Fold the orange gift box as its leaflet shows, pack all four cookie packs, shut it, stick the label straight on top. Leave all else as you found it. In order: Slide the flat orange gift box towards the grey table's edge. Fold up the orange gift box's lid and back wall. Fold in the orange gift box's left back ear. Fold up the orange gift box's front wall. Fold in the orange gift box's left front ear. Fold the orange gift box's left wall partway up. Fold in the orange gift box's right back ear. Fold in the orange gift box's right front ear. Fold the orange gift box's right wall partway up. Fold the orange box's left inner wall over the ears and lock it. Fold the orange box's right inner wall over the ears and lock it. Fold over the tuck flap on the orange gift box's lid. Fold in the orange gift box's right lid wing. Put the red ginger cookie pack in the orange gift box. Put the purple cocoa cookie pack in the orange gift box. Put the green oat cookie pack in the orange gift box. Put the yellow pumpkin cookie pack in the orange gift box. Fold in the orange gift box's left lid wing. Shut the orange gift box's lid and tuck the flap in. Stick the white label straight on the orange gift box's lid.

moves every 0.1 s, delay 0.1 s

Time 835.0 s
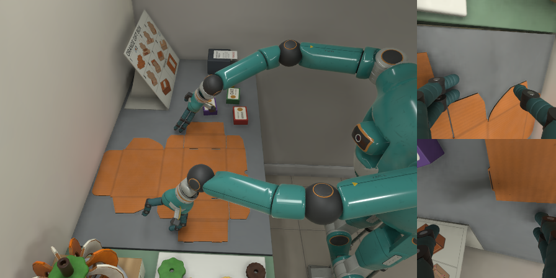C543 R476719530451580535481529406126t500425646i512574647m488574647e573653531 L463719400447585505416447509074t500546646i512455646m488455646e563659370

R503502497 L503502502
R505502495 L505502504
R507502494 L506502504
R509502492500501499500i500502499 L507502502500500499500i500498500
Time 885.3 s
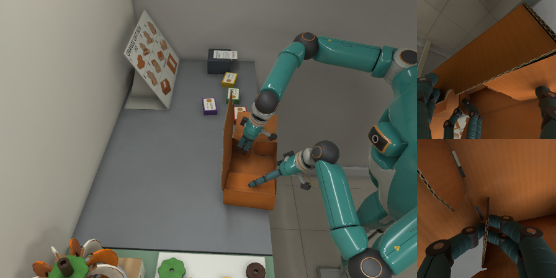C543 R532717478477596517459506409000t500492644i512507647m488504645e585645528 L547711437451580534427484433126t500577645i512426647m488427647e591691349

L498507501498498490500
Lm500502500
L499505498
Lt500498501m500502500
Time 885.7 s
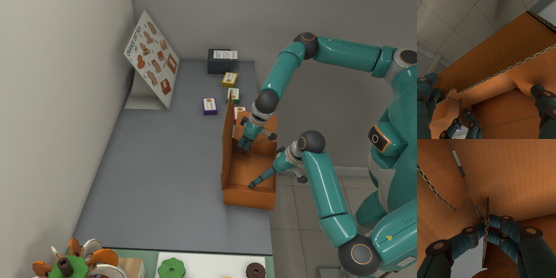C543 R532717478477596517459506409000t500492644i512507647m488504645e585645528 L547712438463588529426491433126t500571647i512426647m488427647e587688354

Lt500499501m500501501
L499504498500500498500t500498500i500503500
L502504492496511496500t500491498i500512499m500501500
Ri500472482m500484493 L505504486491523494500m500500499
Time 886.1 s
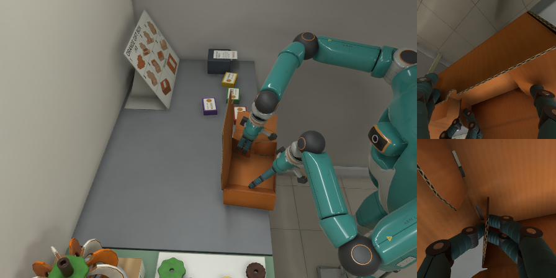C543 R532717478477596517459506409000t500492644i512507647m488504645e585645528 L547713438464588529426491434126t500570647i512427647m488427647e587688354

L505503483489529494500t500492498i500510499m500499499
L504502483489531494500t500493500
L502501484489531494500t500494500i500506500
L500500483489532494500t500500502i500505501m500506502
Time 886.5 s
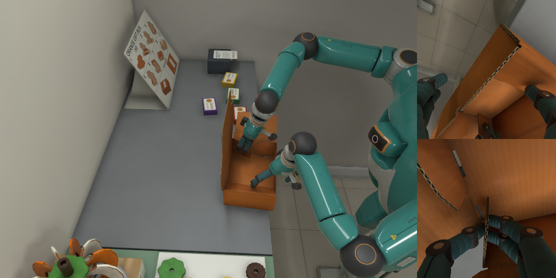C543 R532717477477596517459506409000t500492644i512507647m488504645e585645528 L549713432482595526405490469111t500562645i512440646m488427646e585681350

L498500482489535496500t500486503i500516502m500518504
L495500480489538498500t500471501i500525501m500530505
L492500480489539499500t500466498i500527499m500530503
L491500482489539501500t500470496i500522498m500524500
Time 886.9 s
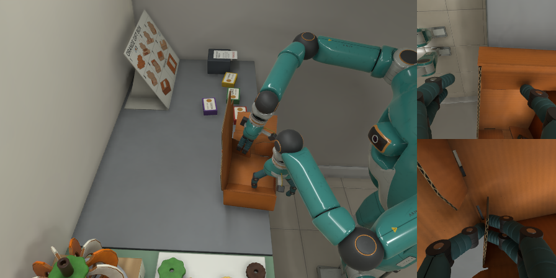C543 R532717477477596517459506409000t500492644i512507647m488504645e585645528 L549712424498599515403495522087t500551648i512453648m488442650e583674351

L488501484491540504500t500518498i500482499m500493496
L486503485493540508500t500530498i500475500
L484503488495540510500t500537497i500472499
L484502490496539510500t500524495i500488499m500492498
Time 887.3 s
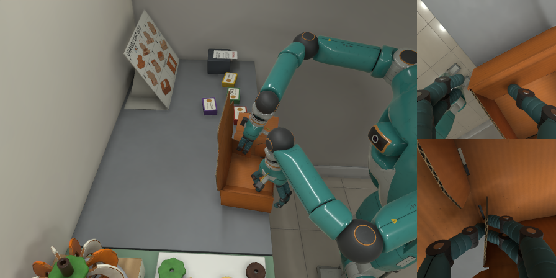C543 R532716477477596517459506409000t500492644i512507646m488505645e585645528 L545712417498600503432497573076t500547647i512455648m488452649e581668351

L489501495498526507500t500514496i500497499
L495501498t500506498
Lt500501500
Ri500471481m500484493 Lt500496501
